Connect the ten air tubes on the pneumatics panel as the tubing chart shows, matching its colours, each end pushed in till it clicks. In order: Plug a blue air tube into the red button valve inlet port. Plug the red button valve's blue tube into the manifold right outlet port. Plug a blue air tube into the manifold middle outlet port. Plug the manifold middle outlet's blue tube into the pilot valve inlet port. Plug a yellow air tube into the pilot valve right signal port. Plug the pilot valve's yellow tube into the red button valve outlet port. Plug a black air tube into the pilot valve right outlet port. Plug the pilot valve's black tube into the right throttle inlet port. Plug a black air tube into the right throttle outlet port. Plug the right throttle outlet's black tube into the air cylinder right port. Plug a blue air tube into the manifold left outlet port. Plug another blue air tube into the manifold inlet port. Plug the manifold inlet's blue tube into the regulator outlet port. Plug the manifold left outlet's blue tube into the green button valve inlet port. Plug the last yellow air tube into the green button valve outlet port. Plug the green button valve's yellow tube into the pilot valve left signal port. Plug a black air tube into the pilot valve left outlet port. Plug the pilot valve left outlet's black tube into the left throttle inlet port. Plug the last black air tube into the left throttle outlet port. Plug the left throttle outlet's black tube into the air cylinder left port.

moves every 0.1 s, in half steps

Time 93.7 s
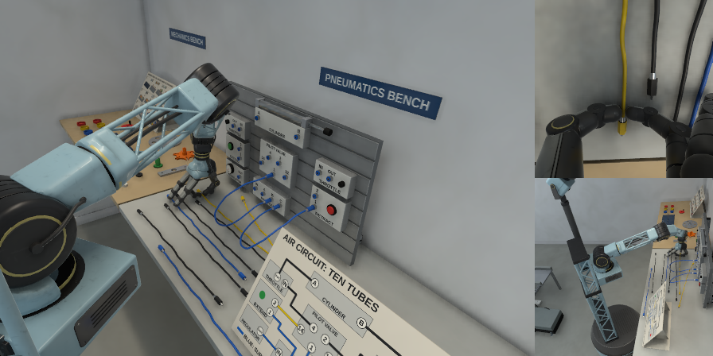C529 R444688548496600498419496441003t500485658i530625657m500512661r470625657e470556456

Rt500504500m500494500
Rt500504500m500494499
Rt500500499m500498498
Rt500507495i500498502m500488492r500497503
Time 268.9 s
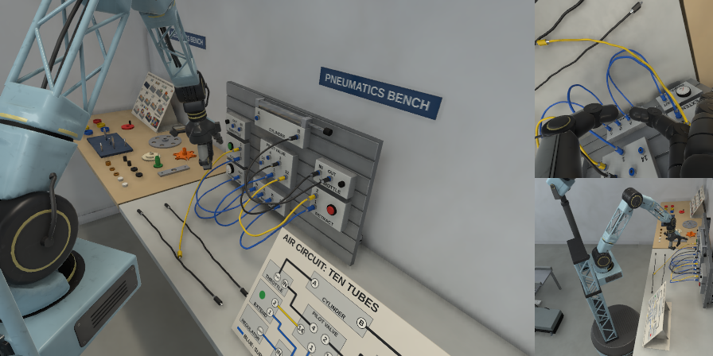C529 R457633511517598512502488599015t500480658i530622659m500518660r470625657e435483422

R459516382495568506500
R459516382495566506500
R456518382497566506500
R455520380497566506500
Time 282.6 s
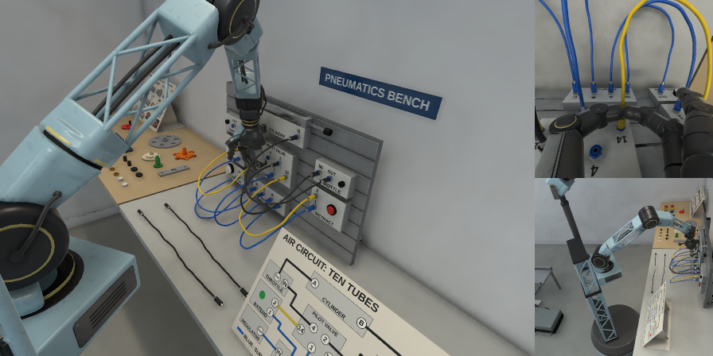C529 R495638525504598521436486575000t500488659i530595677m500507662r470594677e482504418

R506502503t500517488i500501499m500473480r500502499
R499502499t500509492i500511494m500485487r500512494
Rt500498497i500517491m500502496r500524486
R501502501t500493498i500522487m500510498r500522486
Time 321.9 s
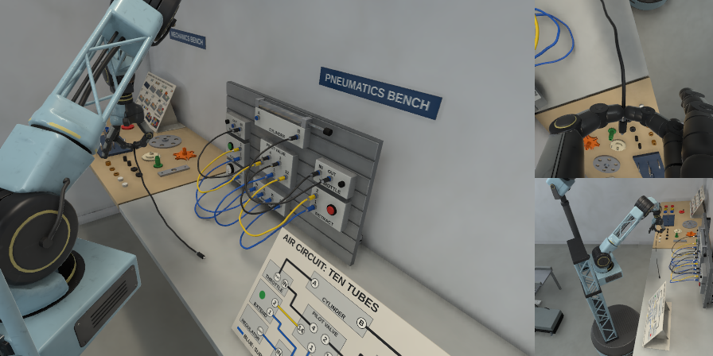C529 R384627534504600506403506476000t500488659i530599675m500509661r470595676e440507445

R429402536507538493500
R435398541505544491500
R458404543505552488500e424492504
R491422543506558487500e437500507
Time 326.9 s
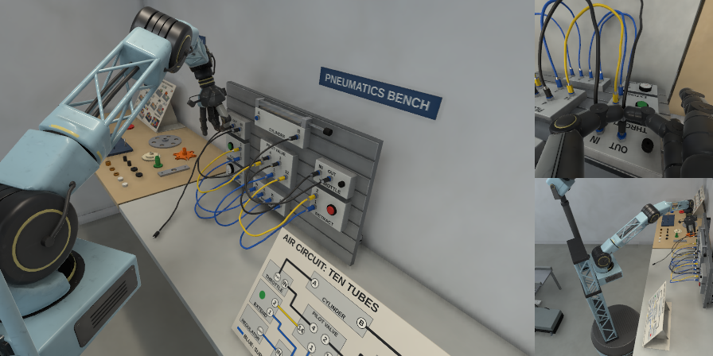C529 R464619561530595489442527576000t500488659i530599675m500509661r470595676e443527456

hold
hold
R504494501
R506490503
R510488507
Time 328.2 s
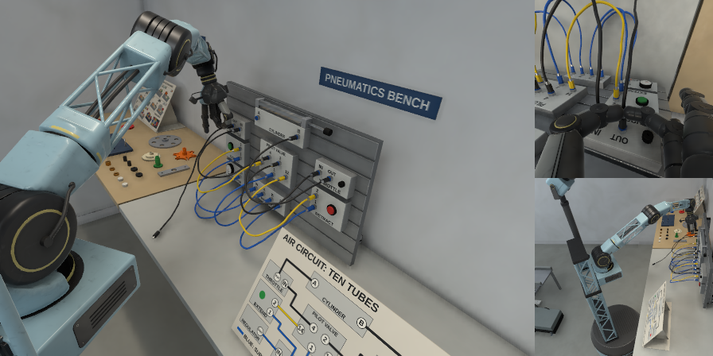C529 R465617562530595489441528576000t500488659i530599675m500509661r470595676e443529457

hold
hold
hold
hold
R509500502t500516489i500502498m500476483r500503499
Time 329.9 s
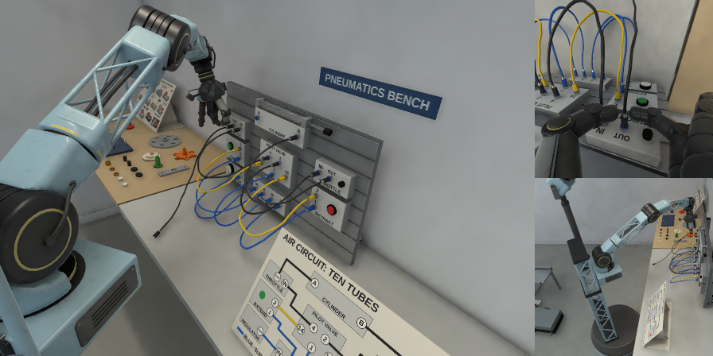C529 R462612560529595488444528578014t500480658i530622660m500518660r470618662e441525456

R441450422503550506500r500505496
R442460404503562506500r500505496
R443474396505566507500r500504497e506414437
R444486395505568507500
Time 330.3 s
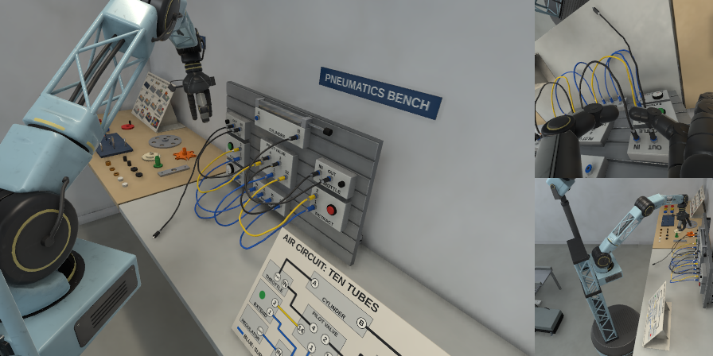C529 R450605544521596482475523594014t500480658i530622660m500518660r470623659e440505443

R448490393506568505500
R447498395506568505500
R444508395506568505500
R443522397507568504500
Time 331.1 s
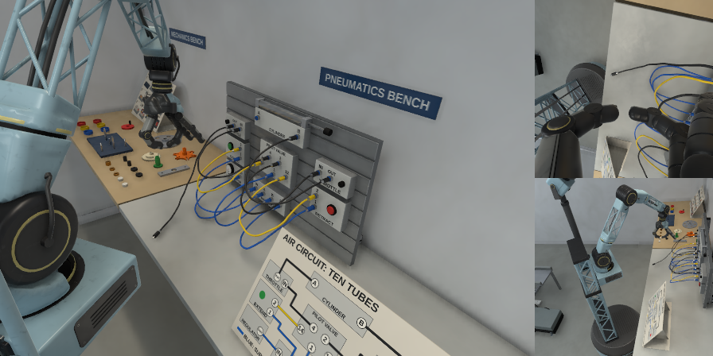C529 R423614497498599487572511569014t500480658i530622660m500518660r470625657e431476415

R457574426508566497500
R466586439508566497500
R479596451508564494500
R491608465507564493500
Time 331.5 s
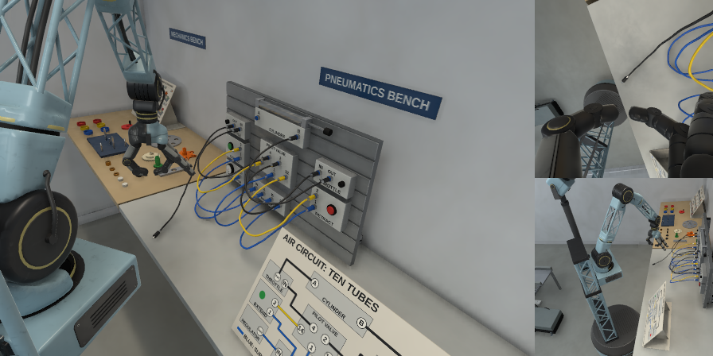C529 R415633484497600494596504526014t500480658i530622660m500518660r470625657e424475415

R500616476507564493500
R506622484505564491500
R509618490504562490500
R507588493504546493500
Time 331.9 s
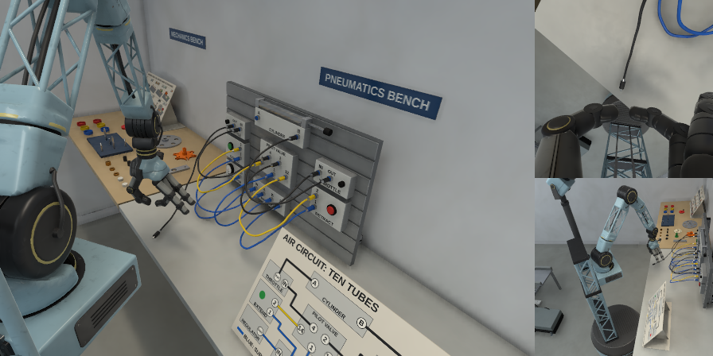C529 R416656480500600497599499483014t500480658i530622660m500518660r470625657e414487430

R504552496503526494500
R504524496503512497500
R501510499501506499500
R500502500501502499500
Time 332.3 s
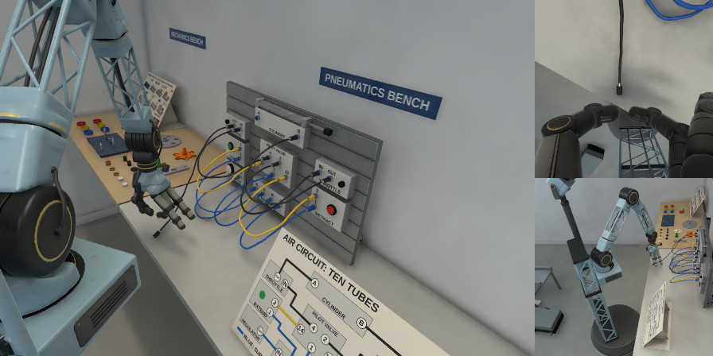C529 R417667479503600498593497464014t500480658i530622660m500518660r470625657e411492436

R500500500
hold
hold
R502516507
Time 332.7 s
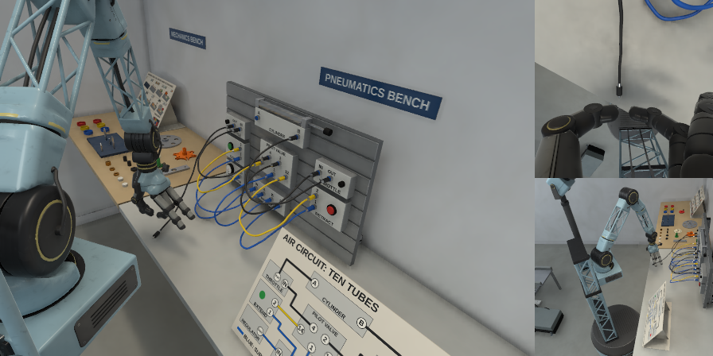C529 R417667479503600499593497464014t500480658i530622660m500518660r470625657e410492436

R502534513
R502550521
R504556528
R504556528e508552542
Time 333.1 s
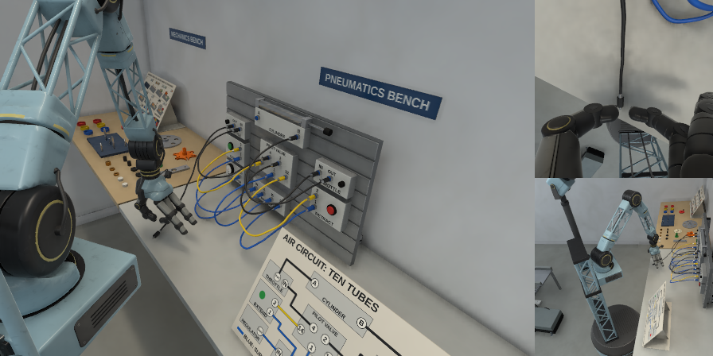C529 R418677483503600498593496464014t500480658i530622660m500518660r470625657e410500443

R504554525e506548538
R504546517e503540530
R502538507501500499500e501532523
R500526503e501520514
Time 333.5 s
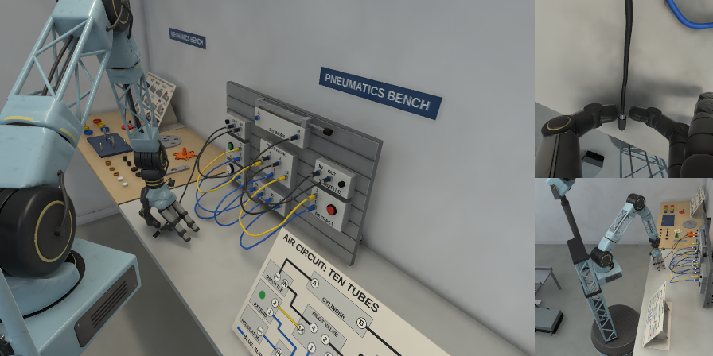C529 R418687487503600498593496464014t500480658i530622660m500518660r470625657e411509450

R500514500e500510508
R501506499e500504503
Re499502501
hold
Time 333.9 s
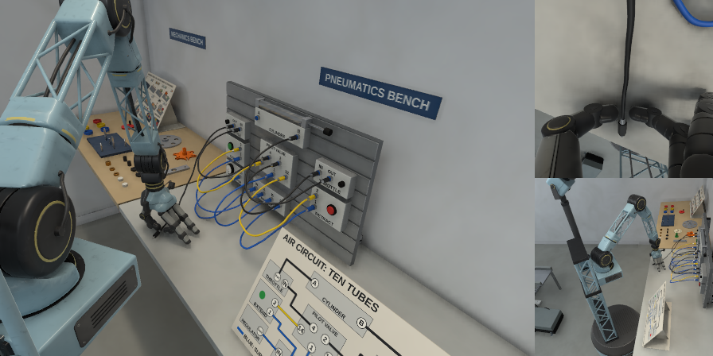C529 R418689488504600499593496464014t500480658i530622660m500518660r470625657e411511451

hold
hold
R500498497
R498498496t500501500i500503497m500498500
R498498496t500505500m500495500
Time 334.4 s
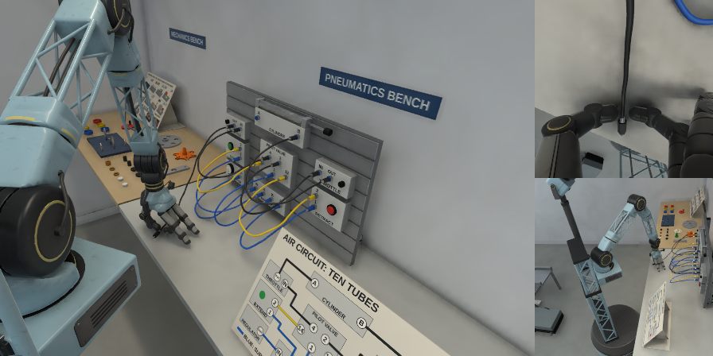C529 R418689487504600499593496464013t500481658i530621660m500517660r470625657e411511451

hold
Rt500504500m500495500
Rt500504500m500495500
Rm500495500
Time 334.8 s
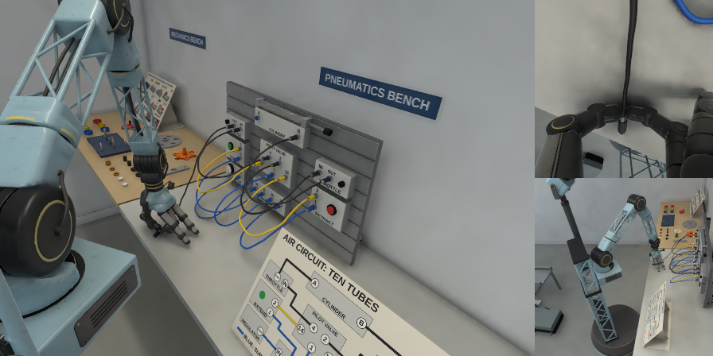C529 R418689487504600499593496464003t500485658i530621660m500512661r470625657e411510451

Rt500504500m500495500
Rt500500499m500498499
Rt500507496i500502498m500488493r500497503
Rt500513492i500498501m500479486r500493506
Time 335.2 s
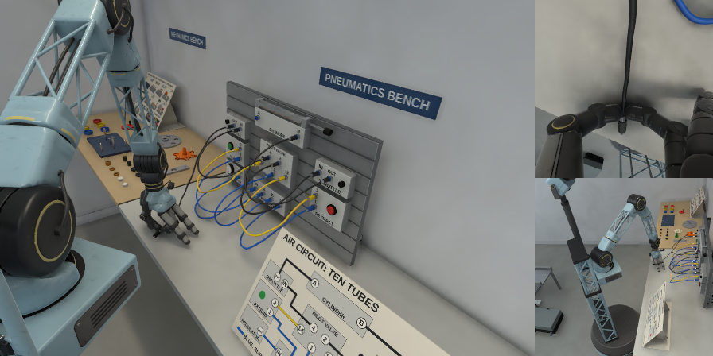C529 R418689487504600499593496464000t500486658i530620661m500510660r470623658e411510451

R500498500t500518489i500495504m500473481r500493506
R500490500i500494505r500492506
R500482500t500514491i500495504m500478485r500492506
R500472500t500511493i500495504m500483489r500492506
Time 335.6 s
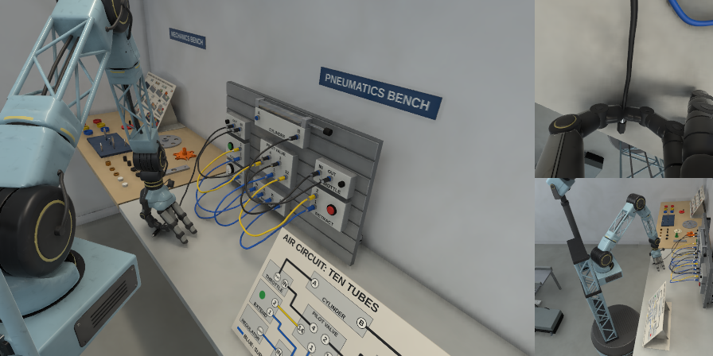C529 R418686487504600499593496464000t500488657i530611668m500507659r470613666e411509450

R500466500t500508496i500494504m500488493r500492505
R500476500t500507496i500496502m500489494r500492505
Ri500498501r500492505
Ri500498501m500488493r500492505
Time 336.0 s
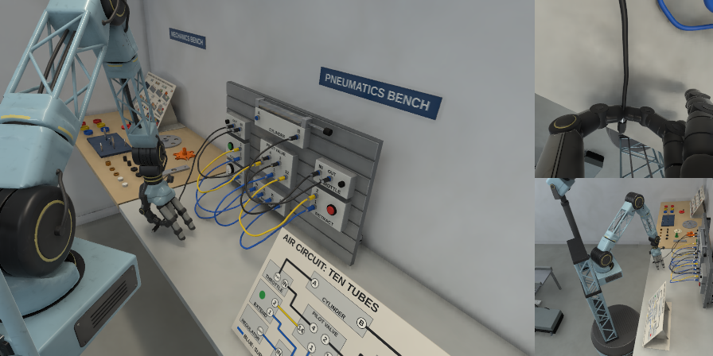C529 R418682487504600499593496464000t500488658i530606671m500508660r470604672e411505447

Ri500496502
Rr500497501
R500496500i500496502
R503476497499496501500i500496502r500499500
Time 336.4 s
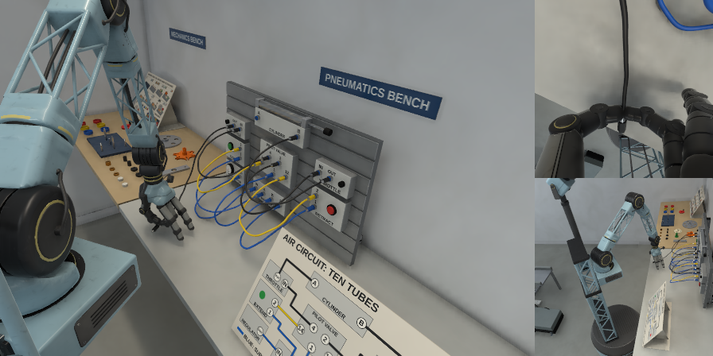C529 R418681487504600498594496465000t500488658i530601674m500508660r470599675e411505447

R502446491499488501500i500496502r500497501
R505412477496470502500r500496502
R507390463493452502500t500508495i500497501m500487492
R509388454493440502500t500510494m500484490
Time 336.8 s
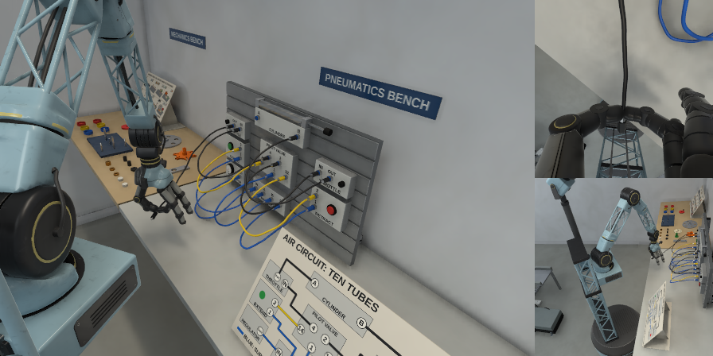C529 R419662481503600497600496491000t500488658i530597676m500508660r470595676e415491435

R512394451490434502500t500511493i500498501m500482488r500499500
R514402458489432501500t500513492i500498501m500479486
R520406469489432501500t500514490m500477484e536448422
R529412486489432498500t500516489m500475482e536460433
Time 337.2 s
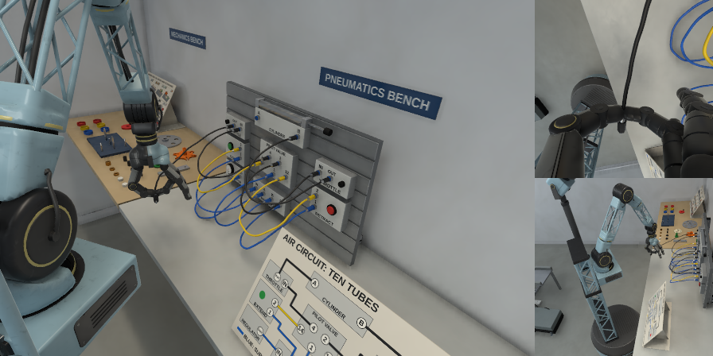C529 R423640473507600493591497541000t500489657i530595676m500507659r470594676e421476416

R540416504489432498500e529470448
R551424530488432495500e525482466
R563428552490432493500
R574434570491432492500
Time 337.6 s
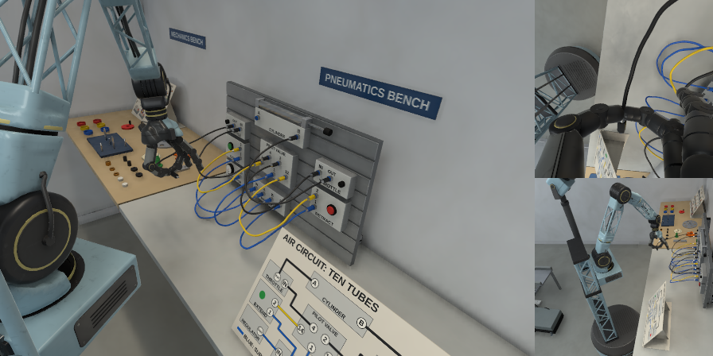C529 R435623480515599492558498581000t500489657i530595676m500507659r470594676e427471407

R579440580492432490500
R579448585492432490500
R579452583495432490500t500516490
R580454578498432490500
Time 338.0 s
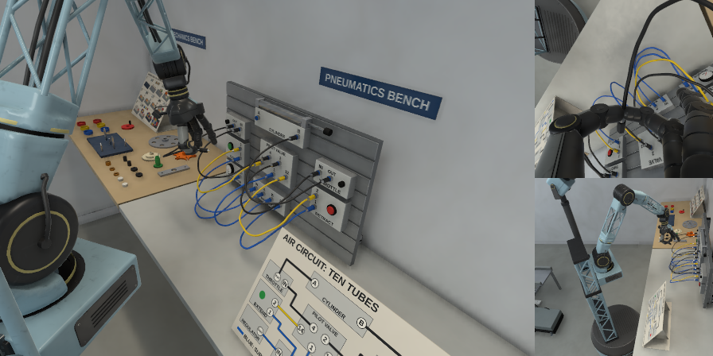C529 R452612498524597498510500599000t500489657i530595676m500507659r470594676e434473409

R577456576501432490500
R577460576502432491500
R579464577502432491500
R583470578505434491500
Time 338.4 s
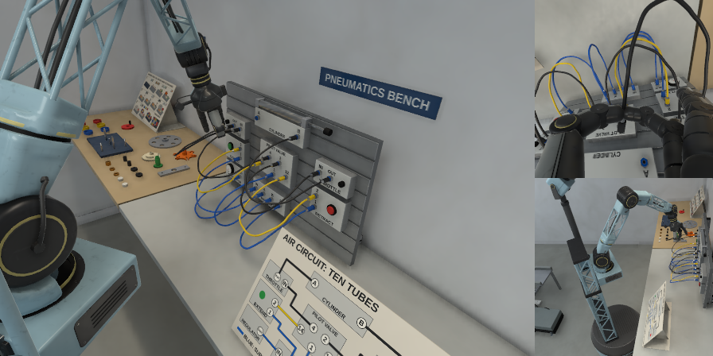C529 R468604513527596510466501594000t500489657i530595676m500507659r470594676e443476409

R584476580507436493500
R567490561505454494500e557524506
R544502538503478497500
R521506519
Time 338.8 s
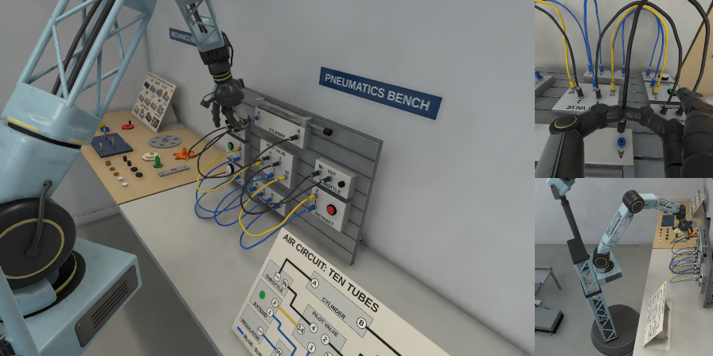C529 R483601526526594521436501577000t500489657i530595676m500507659r470594676e454481411

R506504508503498500500t500515491i500499500m500477484
Rt500513492m500479486r500499500
Rt500510494i500497501m500484490r500496502
Rt500507496i500497501m500488493
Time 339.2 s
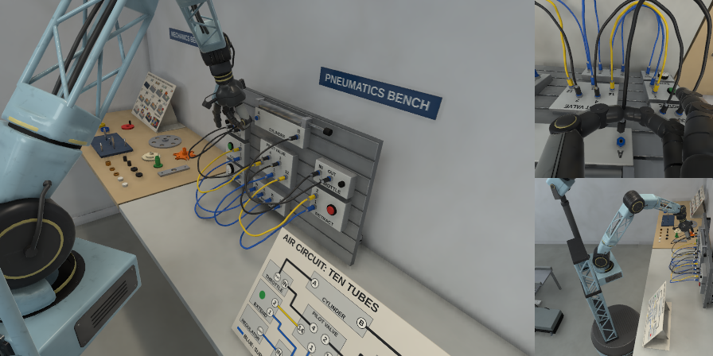C529 R483602527526594522436500576000t500489658i530593677m500507660r470592677e455481411

Ri500499500r500499501
Ri500501500r500502499
Ri500502499
hold
Ri500501499
Rr500501500
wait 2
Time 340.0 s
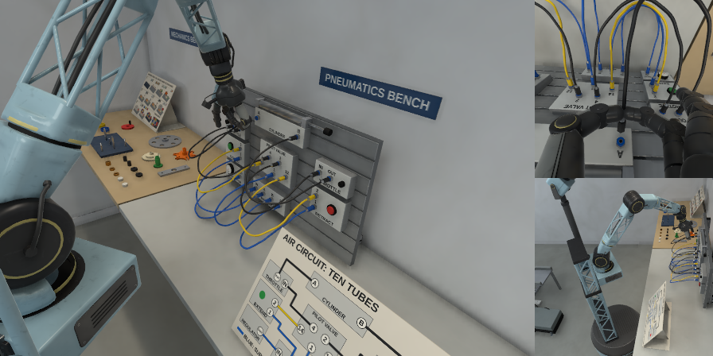C529 R483602527526594522436500577000t500489658i530594676m500507660r470594677e455481411

R503498503
R506496505
R507494507
R505492507
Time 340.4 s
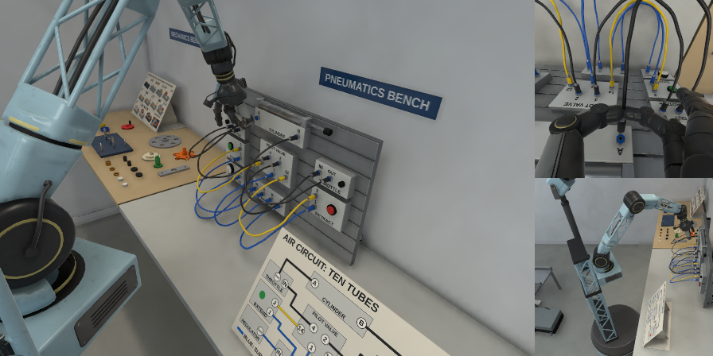C529 R484601528526594522436500577000t500489658i530594676m500507660r470594677e455482412

R505492507
R506494505
R507498507
R507500507
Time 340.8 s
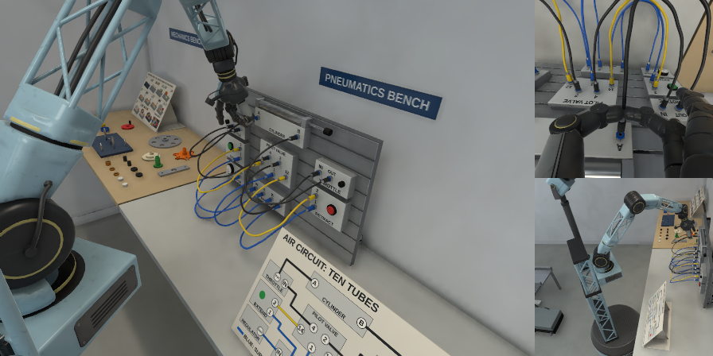C529 R485600530526594522436500577000t500489658i530594676m500507660r470594677e456483412

R507502507
R507504507
R509504505
R509502505
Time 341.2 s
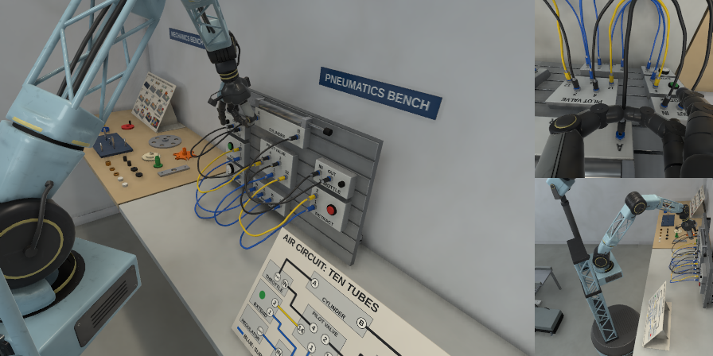C529 R487601531526594522436500577000t500489658i530594676m500507660r470594677e457484414

R507500507
R507502507
R507502507
R510500507t500509495i500501500m500485491
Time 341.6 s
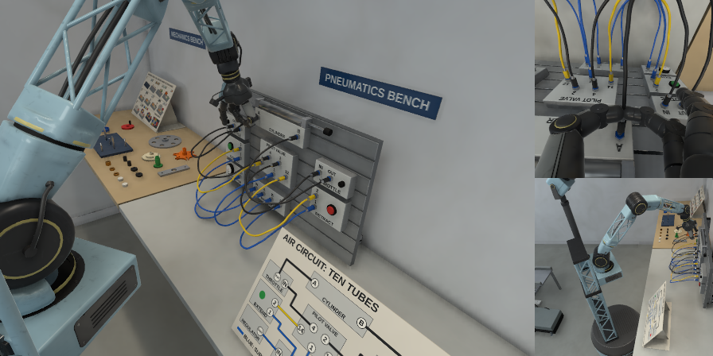C529 R488601532526594522436500577000t500489658i530594676m500507660r470594677e458485415

R501498499t500512493m500481488
R500498497
hold
hold
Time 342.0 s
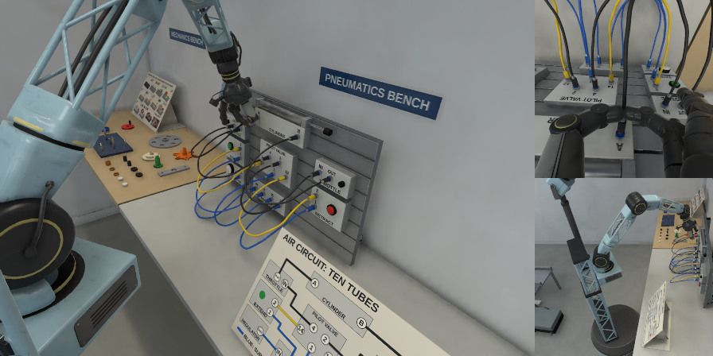C529 R488601532526594522436500577000t500489658i530595676m500507660r470594677e457485414

hold
hold
R504492501t500513492m500479486
R507486501t500515491m500477484
R512486505t500516489m500475481
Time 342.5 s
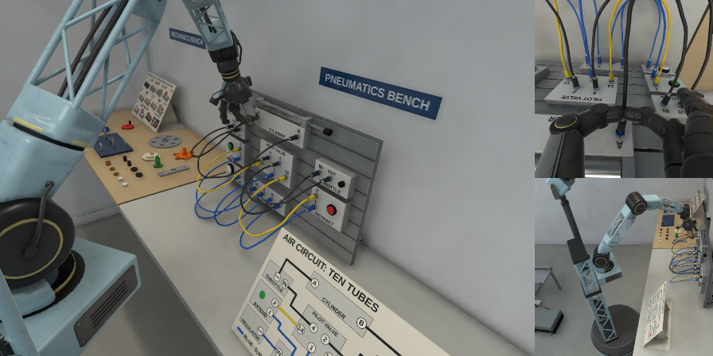C529 R488600532526594522436500577000t500489658i530595676m500507660r470594677e457484414

R517490508
R519494509m500474482
R520492510
R516494509m500475483
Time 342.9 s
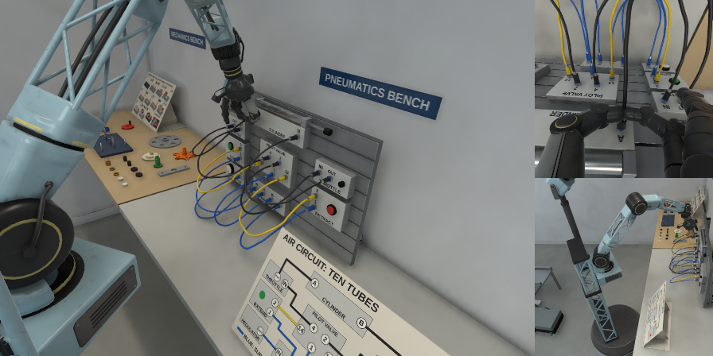C529 R490598533525594522436500576000t500489657i530595676m500507659r470594677e458485414

R515494511t500513491m500478485r500501499
R516496512t500511493i500503499m500481488r500503498
R517500511t500509495i500505498m500484491r500506497
R517500511t500507496i500507496m500488493r500508496
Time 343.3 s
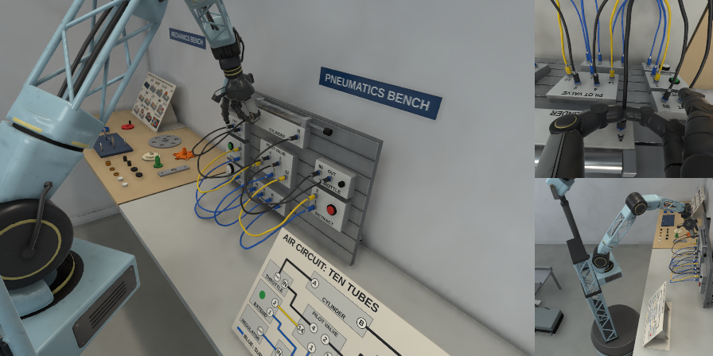C529 R490598533526594522436500576000t500489657i530598675m500507659r470597675e458485414

Ri500508496r500508496
Rt500508496i500507496m500487493r500507496
hold
Rt500509495m500486492
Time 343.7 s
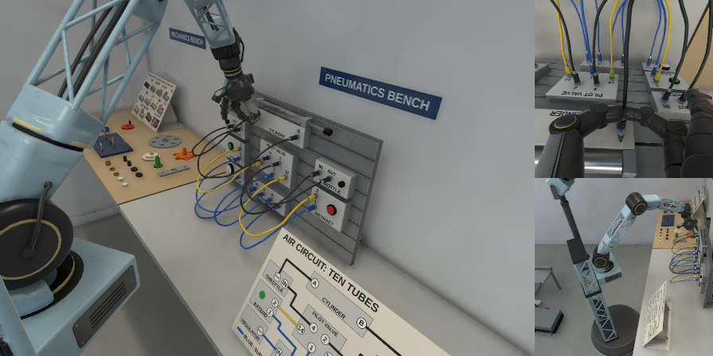C529 R490598533526594522436500576000t500488658i530606671m500507659r470606670e458485414

R510498504t500505497i500506497m500491495r500506497
R503498497t500497499i500512492m500502499r500512492
R501498499t500492500i500515488m500509500r500515489
Rt500492500i500512490m500510500r500512490
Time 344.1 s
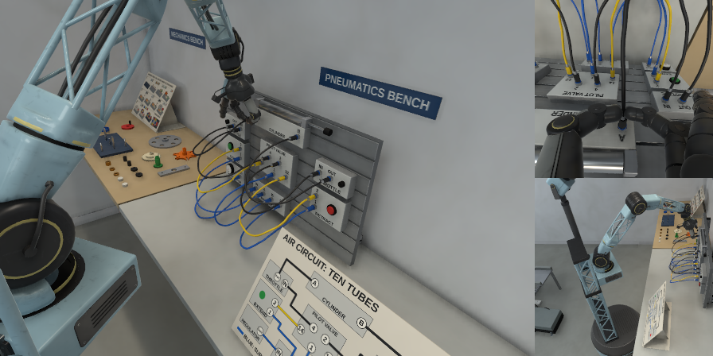C529 R490598532526594522436500577004t500485658i530617663m500512660r470617663e458484414

R500500500t500494500m500508500
Rt500497500m500504500
Rm500500501r500502499
Rt500500501
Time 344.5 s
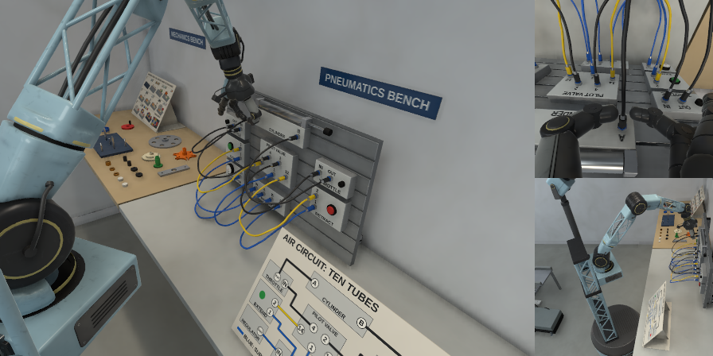C529 R490598532526594522436500577016t500480657i530624657m500519660r470625657e458484414

Rm500499500
Rt500501500
hold
hold
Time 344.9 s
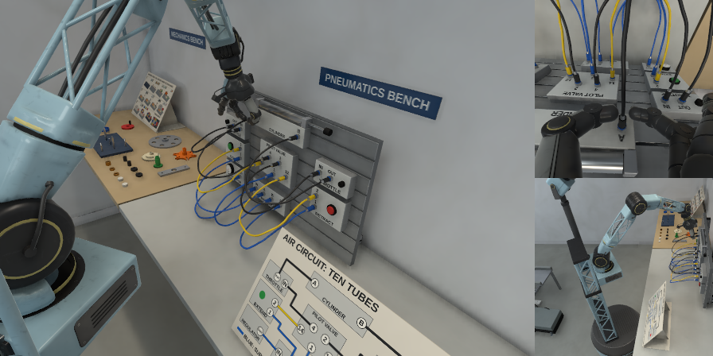C529 R490598532526594522436500577015t500480658i530624657m500518660r470625657e458484414

hold
R487482491t500498500m500502500
R471464479501500499500t500495500m500506500
R443458459503500497500t500491500m500509500
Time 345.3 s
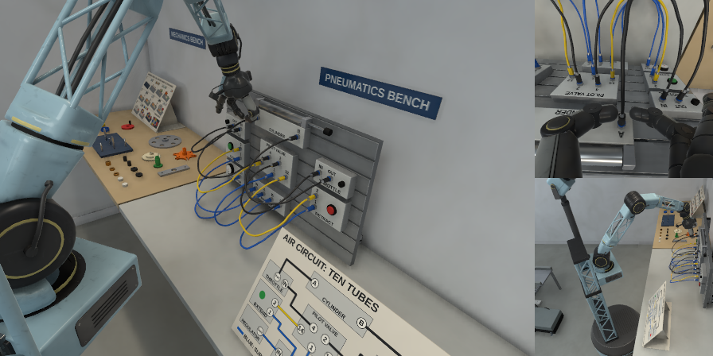C529 R487594530526594522436500577018t500478658i530624657m500520660r470625657e455481411

R419466443501500496500t500489500m500511500
R406484436503500494500t500488501m500511500
R403500434505500494500t500488504m500511504
R405504432507502493500t500488509m500511509
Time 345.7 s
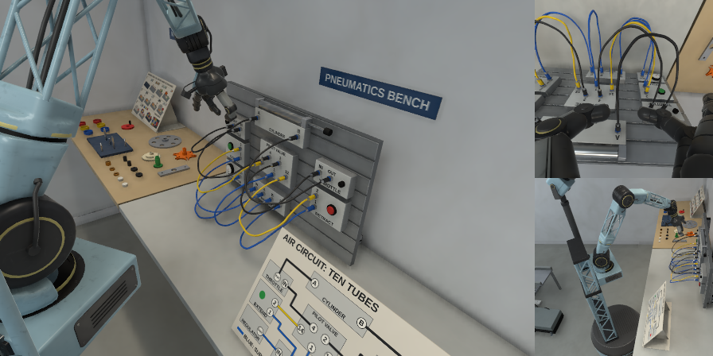C529 R468591517530592526436500576044t500465659i530624657m500533661r470625657e441470399

R403500431505502491500t500491510m500509511
R402496432505500491500
R403492434505500491500t500497504e444472446
R405492432505502491500t500497503e449476446
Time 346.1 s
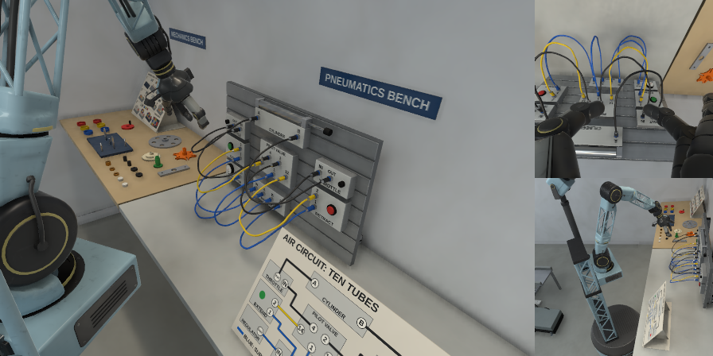C529 R447590503537588531436500577063t500456670i530624657m500542672r470625657e426463387

R409494436505502491500t500501500e452480451
R431498454504500493500e466488466
R460500472e482494481
R482502487500500500500t500500499e494496492
